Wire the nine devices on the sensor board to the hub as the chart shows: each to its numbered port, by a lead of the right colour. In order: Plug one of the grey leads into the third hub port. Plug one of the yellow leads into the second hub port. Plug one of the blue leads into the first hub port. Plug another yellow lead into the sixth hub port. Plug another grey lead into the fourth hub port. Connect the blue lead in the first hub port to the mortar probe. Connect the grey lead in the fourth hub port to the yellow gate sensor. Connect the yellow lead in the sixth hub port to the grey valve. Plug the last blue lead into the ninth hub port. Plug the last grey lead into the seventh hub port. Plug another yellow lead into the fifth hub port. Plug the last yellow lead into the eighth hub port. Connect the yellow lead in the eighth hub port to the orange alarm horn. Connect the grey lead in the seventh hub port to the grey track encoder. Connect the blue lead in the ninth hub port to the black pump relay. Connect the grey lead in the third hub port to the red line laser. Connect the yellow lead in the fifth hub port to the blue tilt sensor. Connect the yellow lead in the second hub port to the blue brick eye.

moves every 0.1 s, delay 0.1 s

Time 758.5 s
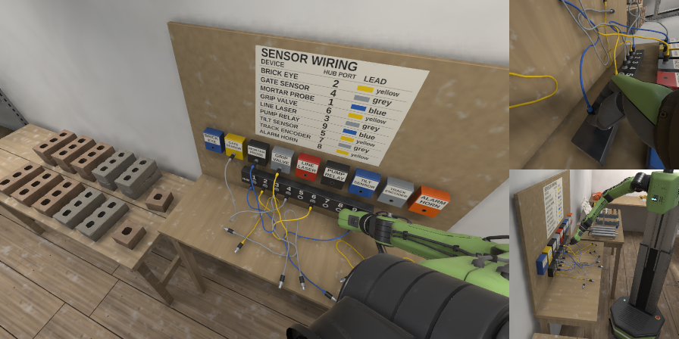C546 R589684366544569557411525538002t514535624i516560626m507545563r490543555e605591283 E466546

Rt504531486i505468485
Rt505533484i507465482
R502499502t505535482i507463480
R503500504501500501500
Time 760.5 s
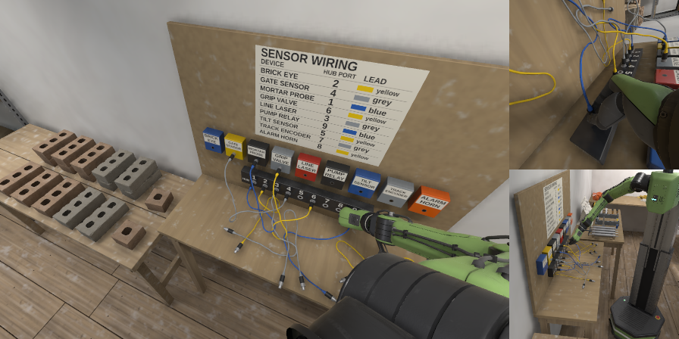C546 R589684367543569558411524538001t515536624i516560626m507545562r490543555e605591283 E466546

Rt502516494i502480492
Rt502520492i501476490
Rt503524490i502473488
Rt504521492i504476490
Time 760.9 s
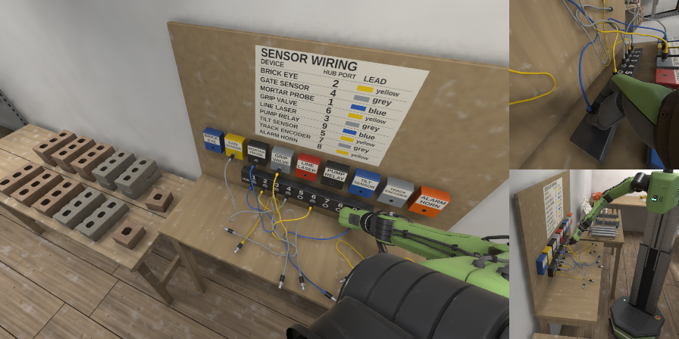C546 R589684368543569558411524538002t514536624i515560626m507545562r490543555e605591283 E466546

Rt505524490i505473488
Rt504521492i502476490
R499500499500500500500t503522491i497475489
Rt505519493i501479491
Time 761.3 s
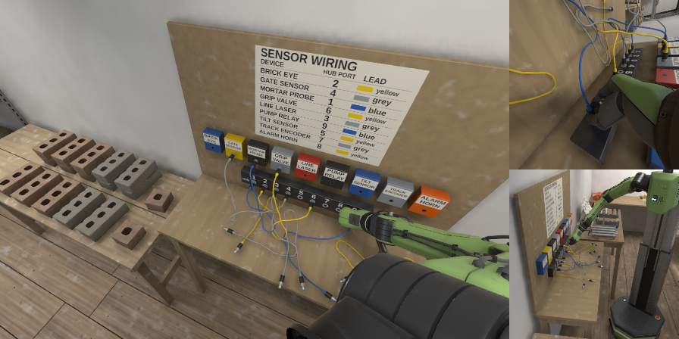C546 R589684367543569558411524538002t514536624i516560626m507545562r490543555e605591283 E466546

Rt506522491i504475489
Rt507526489i505472487
Rt508529487i506469485
Rt508532484i506465482
